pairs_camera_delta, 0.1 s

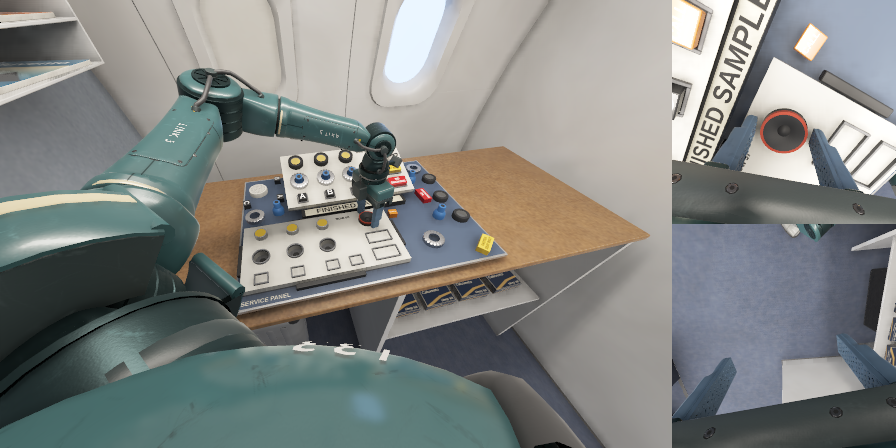R 482 308 76, 1 70 71, -37 -66 65, 110. L 87 -23 611, 0 71 70, 47 62 -63, 57. Base. Head 36 45. Camera 473, 0 -71 -71

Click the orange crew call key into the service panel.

R: position x=+0 y=+0 z=+0 | L: position x=+1 y=-8 z=-8 | base forward=+0 left=+0 turn_left=+0.0
